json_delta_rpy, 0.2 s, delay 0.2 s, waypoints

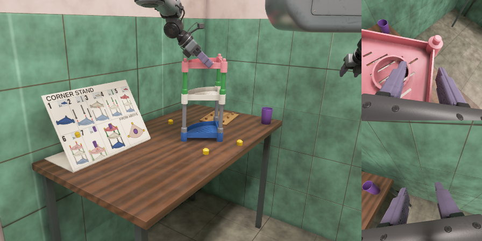R 563 -432 1039, 76 -20 -61, -26 -97 0, 48. L 599 193 1079, -5 -73 -69, -100 8 -1, 55. Base. Camera -702 424 1245, 95 -8 -31, -8 -100 1

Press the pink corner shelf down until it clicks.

{"right": {"position": {"x": -0.7, "y": -0.1, "z": 0.1}, "rotation": {"roll": 0.0, "pitch": 0.0, "yaw": 0.2}}, "left": {"position": {"x": -2.9, "y": -0.8, "z": 16.4}, "rotation": {"roll": 0.8, "pitch": 0.5, "yaw": 0.6}}}
